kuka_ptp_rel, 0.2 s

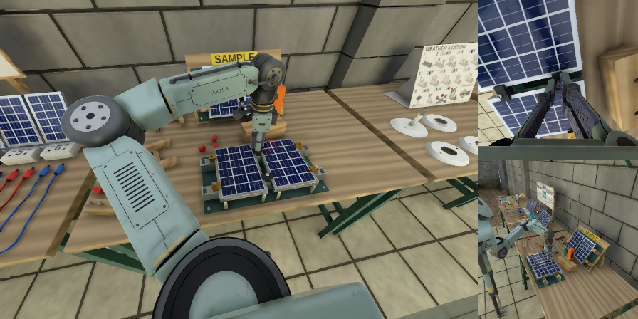R joints -37 108 78 112 -111 -94 26, 630 -163 943, 0 0 -100, 97 -23 0, 8. Torso joints 613. Base. Head -11 49. Camera 233 -15 1339, 65 -13 -75, -20 -98 0

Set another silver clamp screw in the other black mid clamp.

PTP_REL {A1 -0.12, A2 -0.06, A3 0.88, A4 0.46, A5 0.36, A6 0.91, A7 -0.01}
GRIP(7.5)
SET_torso({t1 1.1})
